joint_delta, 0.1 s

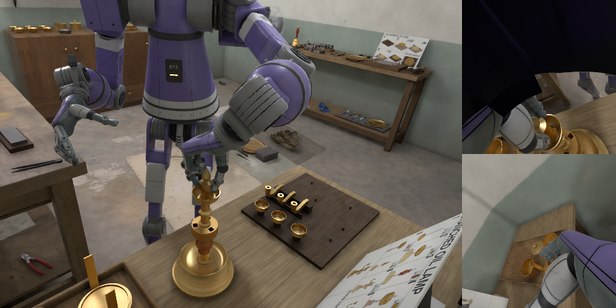R joints -4 10 4 138 32 -62 79, 395 -120 1044, 44 85 -30, 77 -52 -36, 96, tips 15 -12 123, 21 106 124, 4 106 125, -13 107 122. L joints 78 28 -59 58 99 -99 -94, 495 146 1014, 0 0 -100, 53 85 0, 24, tips 13 -25 124, 24 -65 125, 6 -64 125, -10 -43 56. Torso joints 524. Base. Camera 1003 184 1365, -87 1 -49, -2 100 7

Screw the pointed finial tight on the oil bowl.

R499500499500499500500500t500500500 L483540498565508566598504t501502500i500496500m500497500r500500500 B500500500
